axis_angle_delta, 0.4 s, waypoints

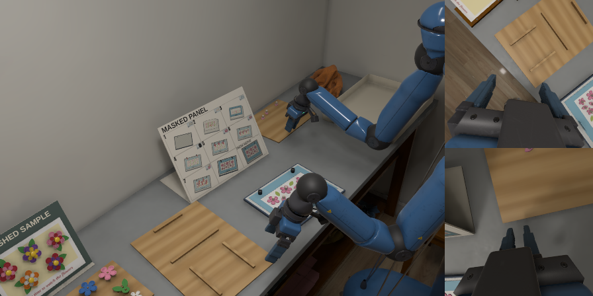R 490 -489 71, 26 -19 -95, -60 -80 0, 22. L 547 263 182, 42 1 -91, 5 -100 1, 94. Base. Camera 536 1093 1107, 13 -80 -59, -99 -12 -4

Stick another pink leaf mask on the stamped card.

right position: -0.9 -14.5 -0.7; rotation: -0.11 -0.08 -0.99 7.3
left position: 0.0 0.0 0.0
base: 0.0 0.0 0.0
